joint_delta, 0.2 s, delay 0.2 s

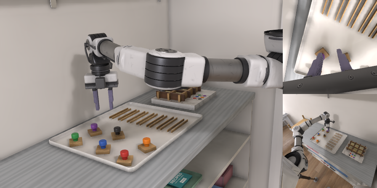R joints -52 97 86 83 83 95 27, 809 105 94, 0 0 -100, -85 -52 1, 37. Torso joints 607. Base. Camera 168 886 435, 50 -81 -29, -86 -51 -6

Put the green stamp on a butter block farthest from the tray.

R471494516384515494551500 B500500500
